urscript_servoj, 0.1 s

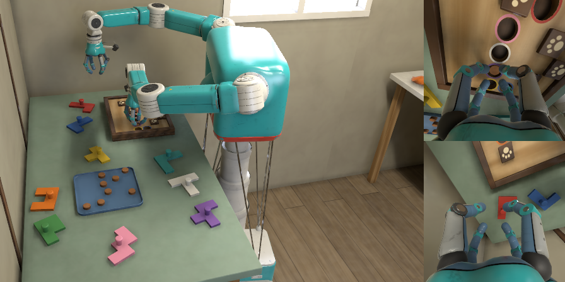R joints 81 53 -68 67 91 -93 -5, 574 -317 170, -1 0 -100, 82 58 0, 43, tips 0 -28 123, 28 0 123, 0 28 123, -28 0 123. L joints 82 2 -76 69 -102 85 -27, 404 -97 46, 1 0 -100, -33 -95 -1, 28, tips 0 20 123, 20 0 123, 0 -21 123, -20 0 123. Torso joints 475. Base. Camera 325 1475 993, -12 -82 -55, -99 11 6
servoj([1.4129, 0.9181, -1.1942, 1.1666, 1.5961, -1.6186, -0.0792]) # right
rq_move(168) # right
set_thumb([0.000, -0.028, 0.123]) # right
set_index([0.028, 0.000, 0.123]) # right
set_middle([0.000, 0.028, 0.123]) # right
set_ring([-0.028, 0.000, 0.123]) # right
servoj([1.4353, 0.0329, -1.3243, 1.2082, -1.7875, 1.4861, -0.4632]) # left
rq_move(199) # left
set_thumb([0.000, 0.020, 0.123]) # left
set_index([0.020, 0.000, 0.123]) # left
set_middle([0.000, -0.021, 0.123]) # left
set_ring([-0.020, 0.000, 0.123]) # left
set_torso([0.475])
set_base([0.000, 0.000, 0.0000])

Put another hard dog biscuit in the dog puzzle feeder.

servoj([1.4134, 0.9172, -1.1943, 1.1659, 1.5958, -1.6189, -0.0808]) # right
rq_move(167) # right
set_thumb([0.000, -0.029, 0.123]) # right
set_index([0.029, 0.000, 0.123]) # right
set_middle([0.000, 0.029, 0.123]) # right
set_ring([-0.029, 0.000, 0.123]) # right
servoj([1.4421, 0.1229, -1.3061, 1.3117, -1.7659, 1.5134, -0.4509]) # left
rq_move(168) # left
set_thumb([0.000, 0.029, 0.123]) # left
set_index([0.029, 0.000, 0.123]) # left
set_middle([0.000, -0.029, 0.123]) # left
set_ring([-0.029, 0.000, 0.123]) # left
set_base([0.000, 0.000, 0.0004])
